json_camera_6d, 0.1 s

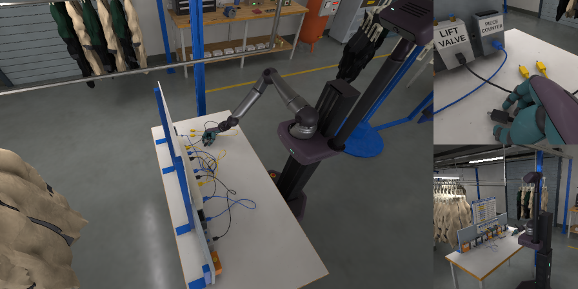R -69 -10 1416, -34 91 25, -85 -41 34, 16, tips 15 25 124, 15 69 126, 6 43 74, -10 41 66, -21 39 59. Base. Camera 1087, 1 -65 -76
{"arm": {"position": [-0.069, -0.010, 1.416], "rotation": [-0.411, 0.100, -0.906, -0.846, -0.411, 0.338], "gripper": 0.016, "thumb": [0.015, 0.025, 0.124], "index": [0.015, 0.069, 0.126], "middle": [0.006, 0.043, 0.074], "ring": [-0.010, 0.041, 0.066], "little": [-0.021, 0.039, 0.059]}, "base": [0.000, 0.000, 0.000]}

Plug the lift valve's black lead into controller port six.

{"arm": {"position": [-0.069, -0.010, 1.416], "rotation": [-0.411, 0.100, -0.906, -0.846, -0.411, 0.338], "gripper": 0.009, "thumb": [0.015, 0.030, 0.124], "index": [0.015, 0.063, 0.126], "middle": [0.006, 0.043, 0.074], "ring": [-0.010, 0.041, 0.066], "little": [-0.021, 0.039, 0.059]}, "base": [0.000, 0.000, 0.000]}
